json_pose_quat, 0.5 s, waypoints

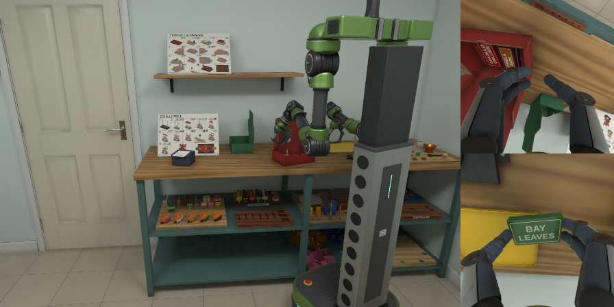R 511 -330 985, 12 -3 -99, 18 98 0, 75, tips 0 -48 146, 12 44 146, -12 44 147. L 462 155 1041, 36 -17 -92, 13 98 -13, 20, tips 0 19 146, 12 -18 146, -12 -17 146. Base. Camera -1032 1237 1542, 85 -43 -30, -45 -89 -1
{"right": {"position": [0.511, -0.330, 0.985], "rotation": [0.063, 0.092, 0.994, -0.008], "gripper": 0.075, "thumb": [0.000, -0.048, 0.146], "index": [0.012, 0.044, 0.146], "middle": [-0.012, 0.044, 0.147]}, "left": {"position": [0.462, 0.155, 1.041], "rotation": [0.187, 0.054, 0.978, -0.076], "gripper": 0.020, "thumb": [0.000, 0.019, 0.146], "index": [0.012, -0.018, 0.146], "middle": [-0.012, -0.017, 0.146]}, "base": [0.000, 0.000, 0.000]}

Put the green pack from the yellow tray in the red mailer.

{"right": {"position": [0.461, -0.118, 0.996], "rotation": [0.192, 0.044, 0.980, -0.007], "gripper": 0.060, "thumb": [0.000, -0.039, 0.146], "index": [0.012, 0.036, 0.146], "middle": [-0.012, 0.036, 0.147]}, "left": {"rotation": [0.188, 0.054, 0.978, -0.076], "thumb": [0.000, 0.020, 0.145], "index": [0.012, -0.017, 0.147], "middle": [-0.012, -0.017, 0.147]}}
